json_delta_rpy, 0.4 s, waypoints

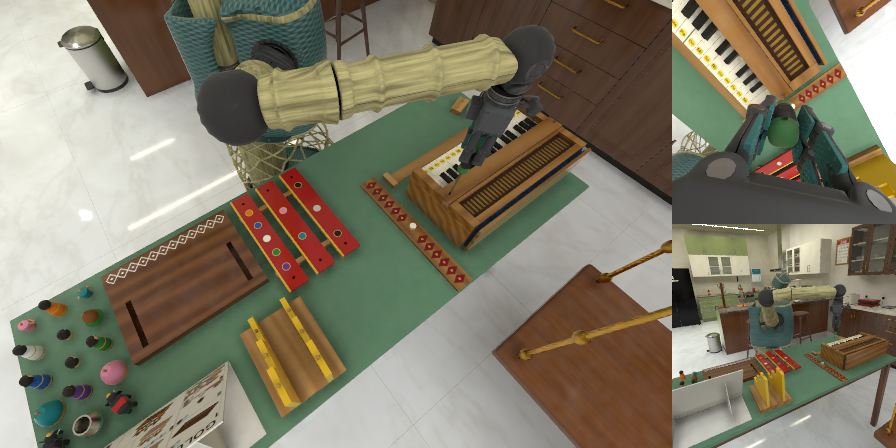R 663 -433 322, 0 0 -100, -9 -100 0, 30. Base. Camera 481 -998 890, -12 47 -87, 97 23 -1

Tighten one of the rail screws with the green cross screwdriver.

{"arm": {"position": {"x": -2.1, "y": 3.9, "z": 0.0}, "rotation": {"roll": 0.2, "pitch": -0.4, "yaw": 49.8}, "grip": 0.00}, "base": {"forward": 0.1, "left": 0.0, "turn_left": 0.0}}
